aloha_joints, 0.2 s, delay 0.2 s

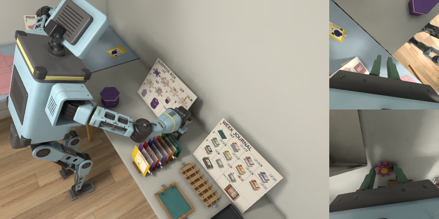R joints 87 43 -73 55 -105 87 -3, 567 -436 17, -14 -3 -99, 24 -97 0, 49. L joints 109 71 -61 127 -75 111 0, 361 328 314, 1 0 -100, -86 -51 0, 18. Torso joints 441. Base. Camera -120 -1046 1267, 46 49 -74, 82 -56 13
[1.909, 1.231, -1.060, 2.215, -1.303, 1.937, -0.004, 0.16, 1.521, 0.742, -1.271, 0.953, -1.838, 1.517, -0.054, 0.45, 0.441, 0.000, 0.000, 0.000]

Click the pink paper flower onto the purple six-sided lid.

[1.909, 1.231, -1.060, 2.215, -1.304, 1.936, -0.005, 0.16, 1.570, 0.791, -1.252, 1.019, -1.820, 1.594, 0.012, 0.39, 0.441, 0.000, 0.000, 0.000]
